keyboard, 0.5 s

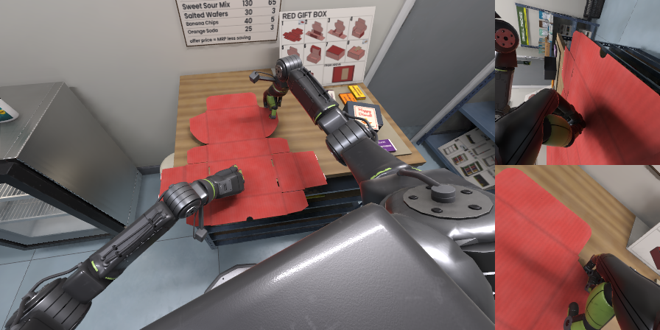R 84 544 608, -2 95 -32, -20 31 93, 28, tips 16 17 106, 16 77 108, 6 44 74, -10 40 66, -22 39 60. L -51 562 320, -6 75 66, -99 5 -15, 0, tips 13 -47 122, 21 -49 125, 4 -49 125, -12 -51 122, -28 -53 110. Base. Head -26 56. Camera 1432, 0 83 56, 100 0 0

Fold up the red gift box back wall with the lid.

R> d10 r89 s47 i2 q5 j16 x2 index 0 -1 -1 middle 0 -1 0 L> f1
